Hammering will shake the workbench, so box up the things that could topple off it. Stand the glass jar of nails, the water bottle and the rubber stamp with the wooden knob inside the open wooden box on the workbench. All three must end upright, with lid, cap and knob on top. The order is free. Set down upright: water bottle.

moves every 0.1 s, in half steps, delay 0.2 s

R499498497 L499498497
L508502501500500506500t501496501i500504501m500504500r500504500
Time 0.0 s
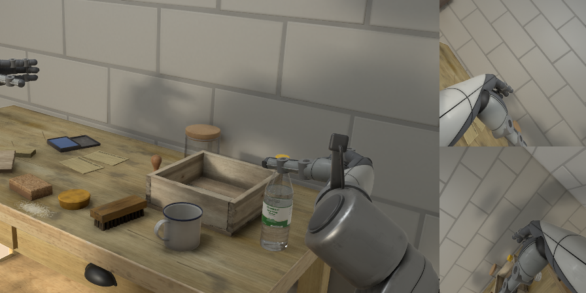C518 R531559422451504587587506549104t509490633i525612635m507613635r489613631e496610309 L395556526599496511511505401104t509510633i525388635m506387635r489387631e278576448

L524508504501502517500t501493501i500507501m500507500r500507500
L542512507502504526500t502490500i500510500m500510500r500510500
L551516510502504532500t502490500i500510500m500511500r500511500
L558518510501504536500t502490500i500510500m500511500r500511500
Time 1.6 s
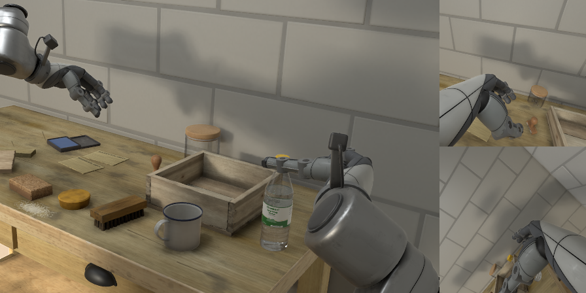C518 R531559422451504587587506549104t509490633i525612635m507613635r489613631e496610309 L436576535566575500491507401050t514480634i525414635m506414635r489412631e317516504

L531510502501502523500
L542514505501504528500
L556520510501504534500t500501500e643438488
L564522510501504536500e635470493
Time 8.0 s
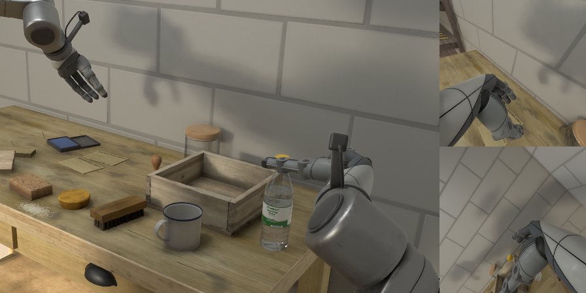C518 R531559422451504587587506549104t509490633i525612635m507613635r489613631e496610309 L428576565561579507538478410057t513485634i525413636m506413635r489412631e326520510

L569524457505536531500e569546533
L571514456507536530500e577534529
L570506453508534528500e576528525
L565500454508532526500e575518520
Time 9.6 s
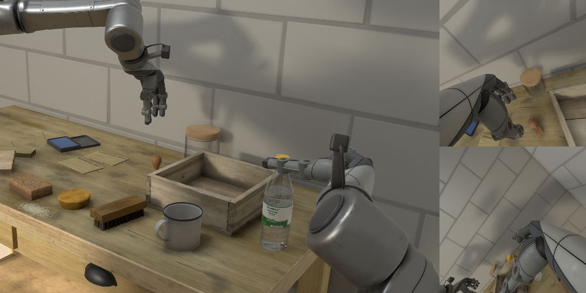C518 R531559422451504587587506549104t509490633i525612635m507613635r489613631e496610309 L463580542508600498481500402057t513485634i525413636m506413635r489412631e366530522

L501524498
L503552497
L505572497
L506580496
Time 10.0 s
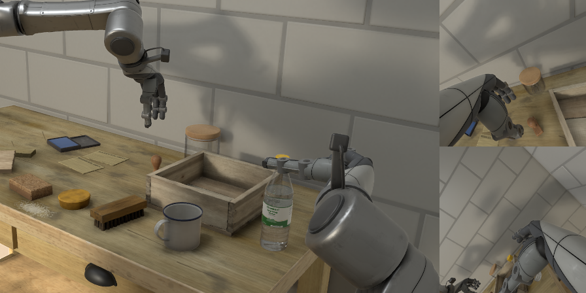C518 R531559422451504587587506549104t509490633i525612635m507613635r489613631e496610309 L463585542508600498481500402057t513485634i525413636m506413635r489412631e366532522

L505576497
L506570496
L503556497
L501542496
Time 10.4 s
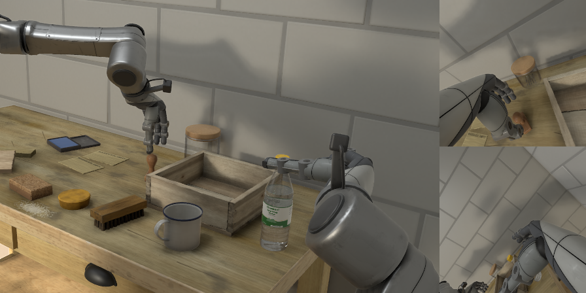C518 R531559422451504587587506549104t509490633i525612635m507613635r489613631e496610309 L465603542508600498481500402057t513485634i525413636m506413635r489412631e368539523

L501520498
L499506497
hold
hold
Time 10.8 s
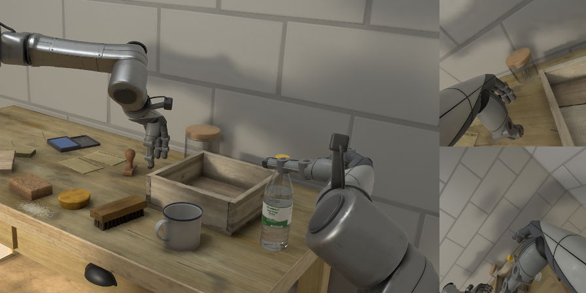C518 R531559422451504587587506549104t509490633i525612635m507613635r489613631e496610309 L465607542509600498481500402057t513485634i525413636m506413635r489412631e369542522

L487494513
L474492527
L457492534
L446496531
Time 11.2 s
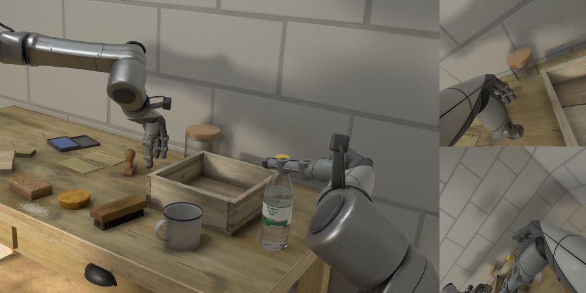C518 R531559422451504587587506549104t509490633i525612635m507613635r489613631e496610309 L463607544508600498481500402057t513485634i525413636m506413635r489412631e367541522

L444498522
L448500512
L460500508
L467502506
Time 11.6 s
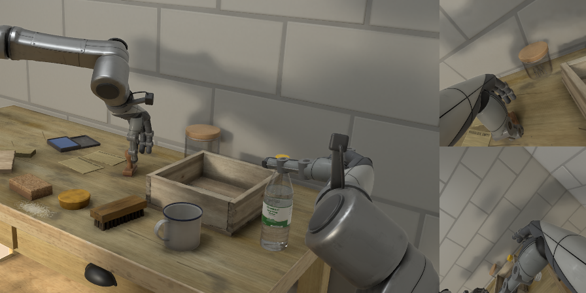C518 R531559422451504587587506549104t509490633i525612635m507613635r489613631e496610309 L451607549509600498481500402057t513485634i525413636m506413635r489412631e357538522

L482500503
hold
L499498497
hold
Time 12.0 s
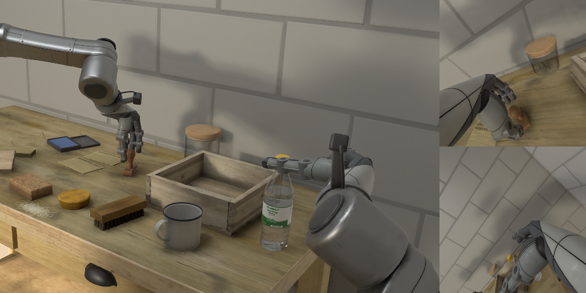C518 R531559422451504587587506549104t509490633i525612635m507613635r489613631e496610309 L448607550509600498481500402057t513485634i525413636m506413635r489412631e353536521

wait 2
Lt501496500i500503499m500503500r500504500
Lt501493500i500507499m500506500r500507500
Lt502490500i500510500m500510500r500510500
Lt502489500i500511500m500511500r500511500
Lt502490500i500511500m500511500r500511500
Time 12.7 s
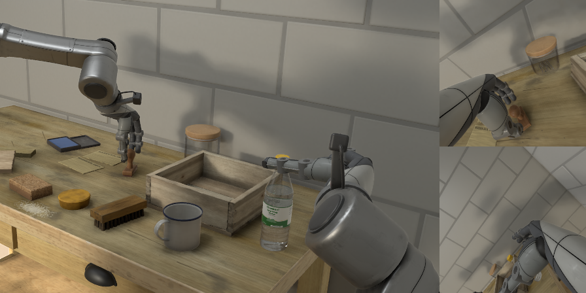C518 R531559422451504587587506549104t509490633i525612635m507613635r489613631e496610309 L448607550509600498481500402045t514479634i525419635m506418635r489418631e353536521

Lt501491500i500511500m500511500r500511500
Lt501491500i500509500m500510500r500505500
Lt500499500i500501500m501500500r500505500
Lt500493498i499502499m500500499
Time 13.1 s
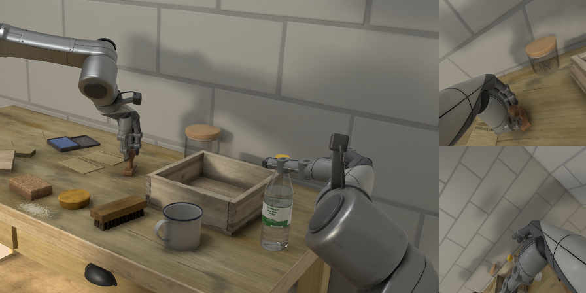C518 R531559422451504587587506549104t509490633i525612635m507613635r489613631e496610309 L448607550509600498481500402022t515469634i525431636m506431635r489431631e353536521

Lt501487496i499505498m500501499
L501486498t501486496i499507498m499503499
L502464494500498500500t501487496i499510497m500506498r500502500
L509442484500494500500t501488496m500506498
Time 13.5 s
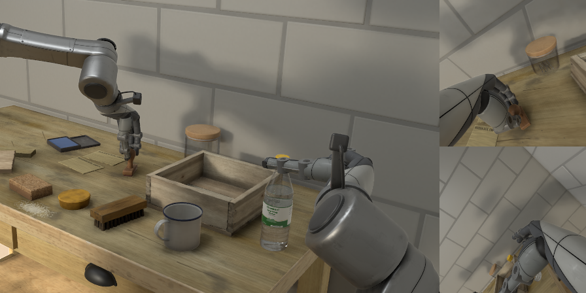C518 R531559422451504587587506549104t509490633i525612635m507613635r489613631e496610309 L448607550509600498481500402020t516467634i525430635m506430635r489434631e353536521

L523426469500488500500t500488496r500502500
L536422453500480500500t500487497
L550422438500474500500t501487497m500504499
L556428430502470501500t500487497
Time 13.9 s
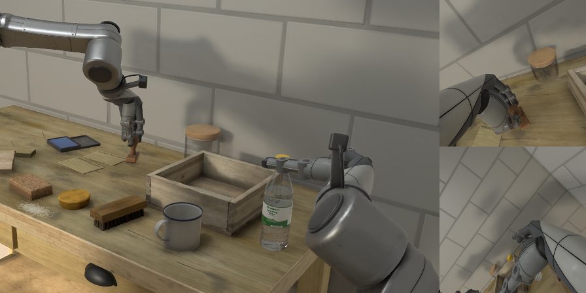C518 R531559422451504587587506549104t509490633i525612635m507613635r489613631e496610309 L452594545509600499489500401020t516467633i525431635m507431635r489436631e357532522

L560434425501468503500t501487496
L564442420499466502500t500487496
L565454416499464502500t500487496e625476484
L568468413500462500500t500487496e633456472
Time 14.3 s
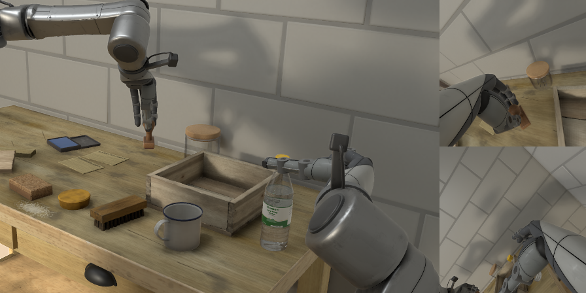C518 R531559422451504587587506549104t509490633i525612635m507613635r489613631e496610309 L464580531509600501512500401020t516467634i525431635m507431635r489436631e378532522

L571478412500460500500t500487496e633448461
L571492412500462500500t500487496e629456452
L568504415499462502500t500487496e622458443
L555520428500468500500t500487496e602468445
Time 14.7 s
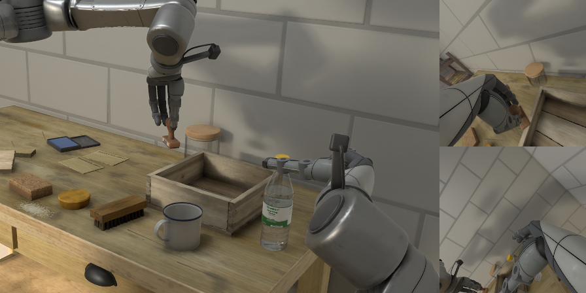C518 R531559422451504587587506549104t509490633i525612635m507613635r489613631e496610309 L479576514508600503539500408020t516467634i525431635m507431635r489436631e404522515

L537538451500478500500t500487496e573484457
L519538475500490500500t500487496e542496474
L505520491t500487496e521502488
L499504497t500487496e508502496
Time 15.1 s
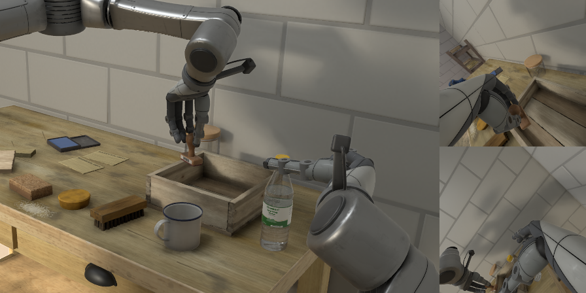C518 R532559422451504587587506549104t509490633i525612635m507613635r489613631e496610309 L488583503507600505554501416020t516467634i525431635m507431635r489436631e420518507

L496498499498500499500t500487496
Lt500487496
Lt500487496
L498512499t500487496
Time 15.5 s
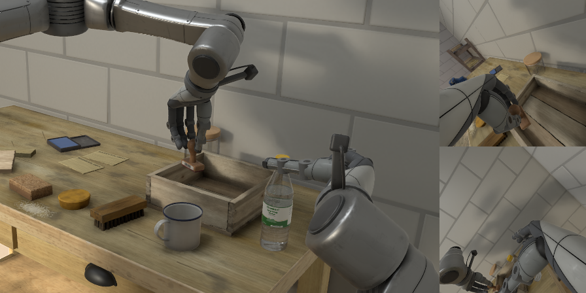C518 R531559422451504587587506549104t509490633i525612635m507613635r489613631e496610309 L488583502507600504554500416020t516467634i525431635m507431635r489436631e420518507

L498532499t500487496e511500493
L498552499t500487496e514498490
L497560501t500487496e516504490
L497560501t500487496m500505498e515514492
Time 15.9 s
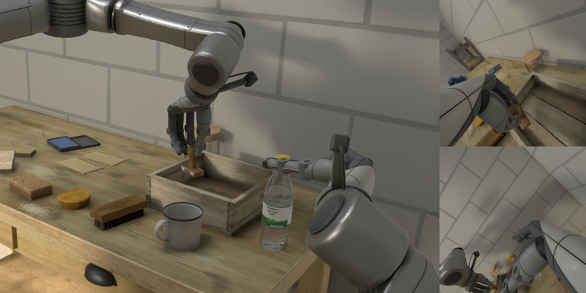C518 R531559422451504587587506549104t509490633i525612635m507613635r489613631e496610309 L489590502507600504554500416020t516467634i525431635m507431635r489436631e421517506

L497554501t500487496e514526496
L498544499t500487496
L496532499t500487497
L496524499t500487497
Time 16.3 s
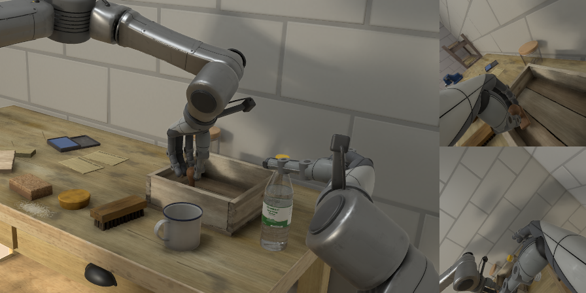C518 R531559422451504587587506549104t509490633i525612635m507613635r489613631e496609309 L489601503507600504554500416020t516467634i525431635m507432635r489436631e424521505

L498516499t500487497i499508498
L498510499t500486496
Lt500487496
Lt500487496
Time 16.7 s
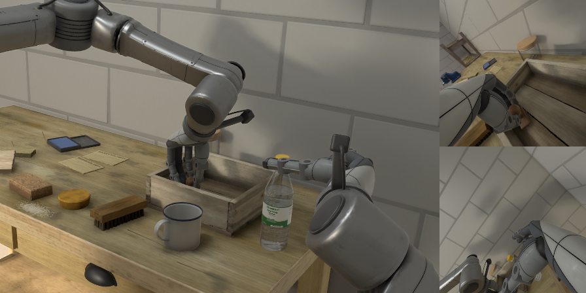C518 R531559422451504587587506549104t509490633i525612635m507613635r489613631e496609309 L488605503507600504554500416019t516467634i525431635m507432635r489436631e424524505

L498502499t499487496
Lt499487496
Lt500494498i500504499m500502499
Lt500500501i500501500m500501500
L498500499t500501500i500499500m500499500r500499500
hold
Lt500500499i500498500m500498500r500498500
Lt500501500r500498500
Lt499505500i500495500m500495500r500494500
Lt499508500i500492500m500492500r500489500
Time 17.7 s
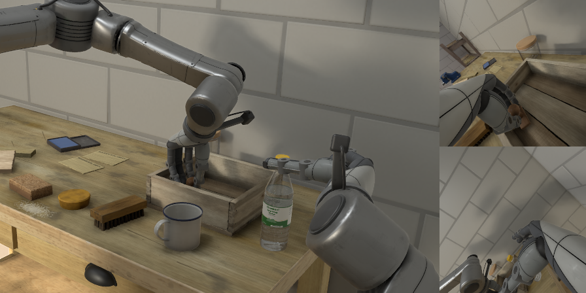C518 R531559422451504587587506549104t509490633i525612635m507613635r489613631e496609309 L489606502507600504554500416023t515469634i525429635m507430635r489435631e424524505

Lt498509500i500491500m500490500r500489500
Lr500489500
hold
hold
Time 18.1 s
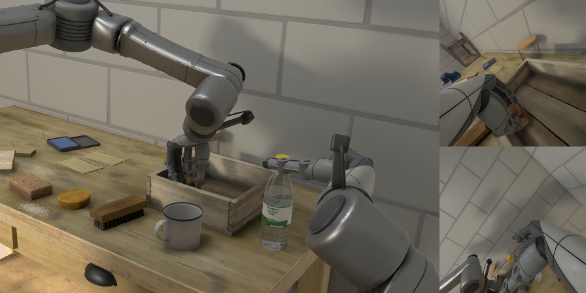C518 R531559422451504587587506549104t509490633i525612635m507613635r489613631e496609309 L489605502507600504554500416040t514477634i525421635m507421635r489424631e424524505

L496476499t500502500i500498500m500498500r500497500
L497454503503500499500t499506500i500495500m500495500r500495500
L497440522506498496500t499509500i500491500m500492500r500492500
L495442547511494493500t498511500i500489500m500490500r500490500
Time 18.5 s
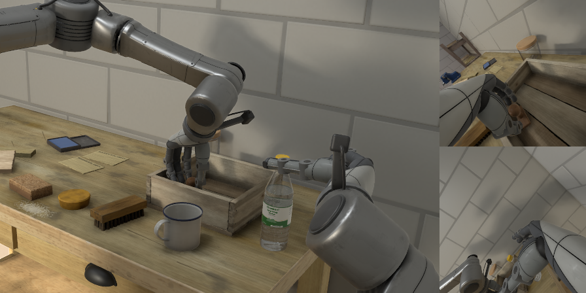C518 R531559422451504587587506549104t509490633i525612635m507613635r489613631e496609309 L488601503507600505554500416047t513481634i525418635m507417635r489417631e423521505

L493456573518490489500t498511500i500489500m500489500r500489500
L494472590524488485500t498511500i500489500m500489500r500489500
L493482599525488483500t498511500i500489500m500489500r500489500
L492484601526488483500t498511500i500489500m500489500r500489500
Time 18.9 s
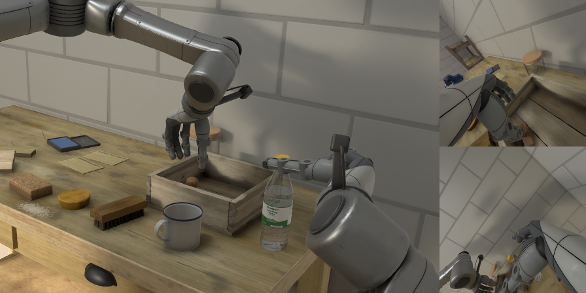C518 R531559422451504587587506549104t509490633i525612635m507613635r489613631e496609309 L488593514512598515558505419070t512492634i525406636m507406635r489405632e418516507

L492484601526488483500t498511499m500489500r500489500
L493484599526488483500t499509499i499494500m500490500r500491500
L495486599526488483500i499495500r500494500
L494486597526488483500i500495499
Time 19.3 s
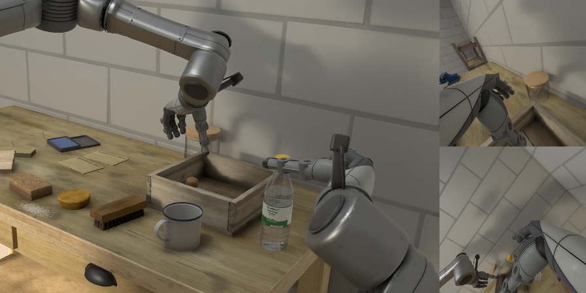C518 R531559422451504587587506549104t509490633i525612635m507613635r489613631e496609309 L487589538522591536567513426100t509507633i525392636m507390635r489390632e414515510

L495486587524490485500
L496488570519492487500
L497494541513496492500
L498498514
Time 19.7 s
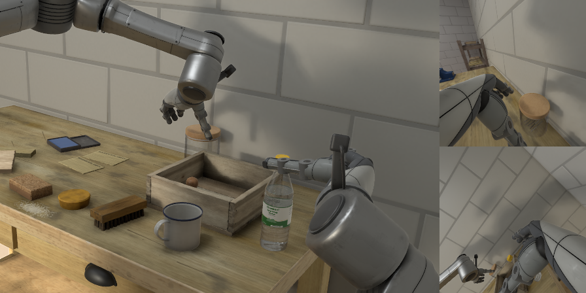C518 R531559422451504587587506549104t509490633i525612635m507613635r489613631e496609309 L486586555527582550573517433104t509510633i525390636m507387635r489387632e412517511

hold
hold
hold
L498498499
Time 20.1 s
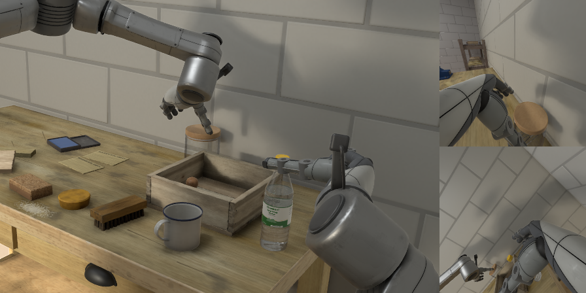C518 R531559422451504587587506549104t509490633i525612635m507613635r489613631e496609309 L486586559528580554574518435104t509510633i525391636m507387635r489387632e412517511

Lt499504499i500492497m500498499r500499499
Lt498513494i500483492m500489494r500493496
Lt498522488i500475485m500483489r500486491
Lt498523485i500473479m499476482r500478485
Lt498516488m499484486r500479484
Lt499509492i500490489m500490491r500487488
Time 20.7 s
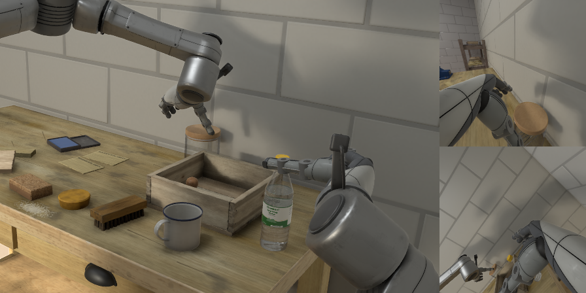C518 R531559422451504587587506549104t509490633i525612635m507613635r489613631e496609309 L486586559528580554574518435104t506530623i525368624m507371624r489374623e412517511

Li500496495m500493494r500493493
Lr500495495
L499502502t500499501i500503503m500502502r500501502
L506522515t501494504i500506507m500508507r500507506
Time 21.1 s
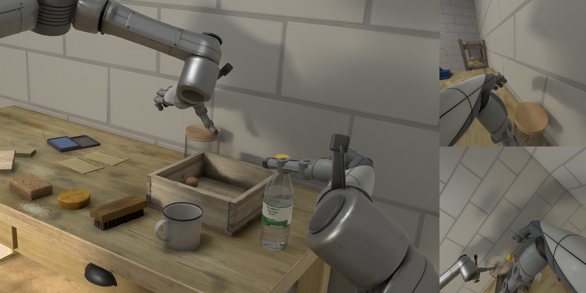C518 R531559422451504587587506549104t509490633i525612635m507613635r489613631e496609309 L486586559528580554574518435104t506539615i525358612m506359614r488360611e412517511

L515546530t501492507i500510509m500511510r500511510
L521560538t501489510i500511510m500511510r500511510
L521560538t501488508i500511509m500511509r500511509
L517550533t501489505i500511508m500511508r500511508
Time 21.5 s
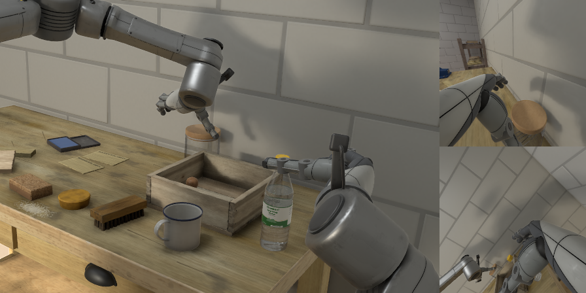C518 R531559422451504587587506549104t509490633i525612635m507613635r489613631e496609309 L488592564528580553574518435104t506533620i525366620m506367621r488367618e416524510

L512538527t501491504i500507505m500506504r500506504
L506520515t501494502i500506504m500506503r500505503
Lt500497501i500505503m500503502
Lt499506497i500502501m500501500
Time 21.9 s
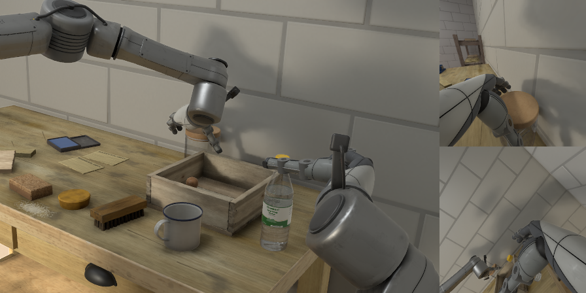C518 R531559422451504587587506549104t509490633i525612635m507613635r489613631e496609309 L492603571528580553574518435104t508518629i525378629m506378630r489378627e421531508

L496498499t499497501i500508503m500504501
Lt500503498i500501500m500501500
Lt500499500m500500501
Lt500501500m500506504r500505503
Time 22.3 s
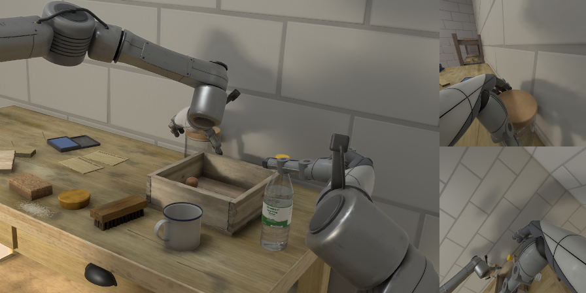C518 R531559422451504587587506549104t509490633i525612635m507613635r489613631e496609309 L492603571528580554574518435104t508519628i525383632m506382631r489380628e421531508

Lt501489505m500515502r500516504
Lm501517502r500516504
Lt502484505m501517501r500517503
Lt502484504m500513501r500516501
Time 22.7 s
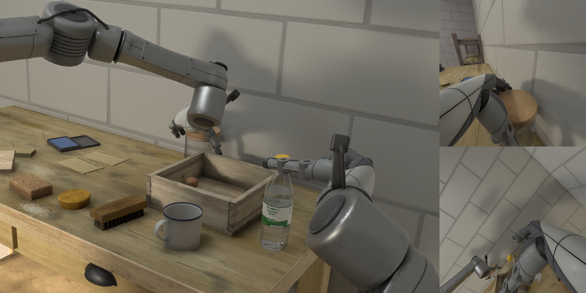C518 R531559422451504587587506549104t509490633i525612635m507613635r489613631e496609309 L492603571528580554574518435104t508515630i525382631m506392634r489390631e421531508

Lt502485503m500513501r500516500
Lt503483502m500514500r500516499
Lt503478501m500514499r500516498
Lt504477502r500516498
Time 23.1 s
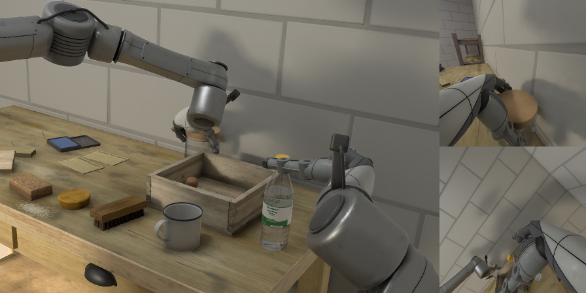C518 R531559422451504587587506549104t509490633i525612635m507613635r489613631e496609309 L491603571528580554574518435097t510505634i525382631m507401636r489407633e421531508

Lm500512499r500516498
hold
hold
L499476497
L496452492500502500500
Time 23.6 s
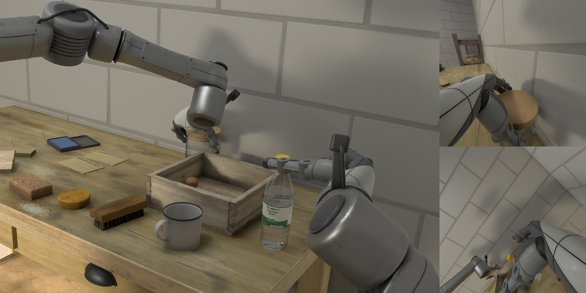C518 R531559422451504587587506549104t509490633i525612635m507613635r489613631e496609309 L491603571528580554574518435097t509506633i525382631m507403636r488410632e421531508

L490424484501508498500
L483406469501514498500
L474400456501520498500
L471400446501524498500
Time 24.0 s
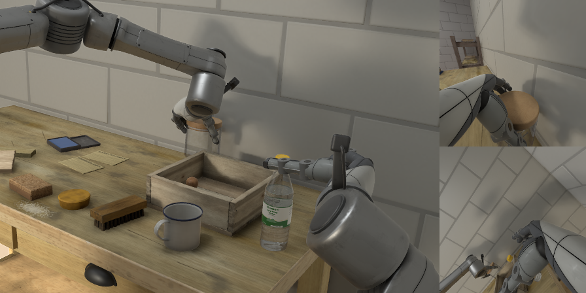C518 R531559422450504587587506549104t509490633i525612635m507613635r489613631e496609309 L490588566532579552569517430098t509507633i525382631m507404636r488411632e414522511

L472402445501526498500
L473404441500528500500
L479408436498532499500
L484412432499534497500
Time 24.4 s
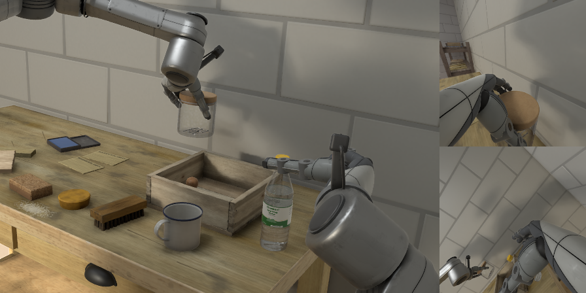C518 R531559422450504587587506549104t509490633i525612635m507613635r489613631e496609309 L485569554542579545554518418098t509507633i525382631m507404636r488411632e399507514

L496424429501536498500
L508438429501538498500
L523456430501540498500
L531472432501538498500e489486496
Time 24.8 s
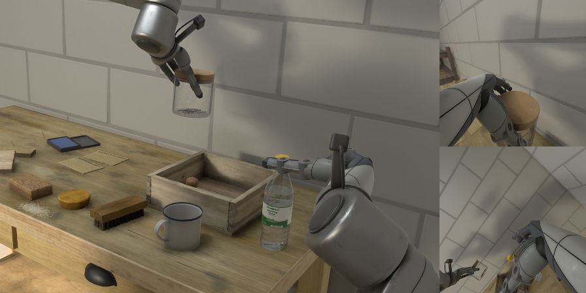C518 R531559422450504587587506549104t509490633i525612635m507613635r489613631e496609309 L485557542552578534535517408098t509507633i525382631m507404636r488411632e386498514

L539484433499538496500e499492496
L543496434499538496500
L541520438501536498500
L536548447501532498500
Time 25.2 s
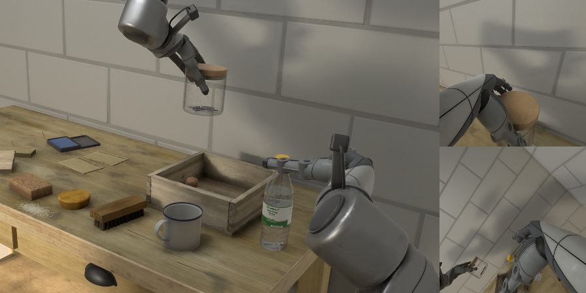C518 R531559422451504587587506549104t509490633i525612635m507613635r489613631e496610309 L495554526561577517506517402098t509507633i525382631m507404636r488411632e385497513

L524576464499522497500
L510592482499510497500
L500588494
L497572497500502500500e526534504
